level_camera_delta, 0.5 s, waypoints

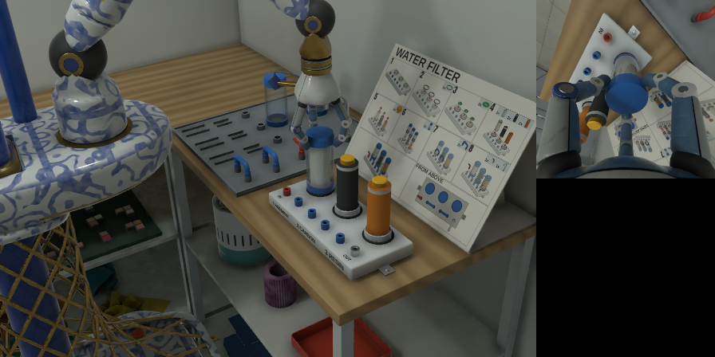R 66 626 1177, 0 100 0, 79 -1 61, 54, tips 0 -32 146, 30 17 146, -32 20 146. Base. Camera 782, -3 52 85, 100 6 0

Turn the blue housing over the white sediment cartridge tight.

R500501500500624501485t500509498i485495495m511489496 B500500500
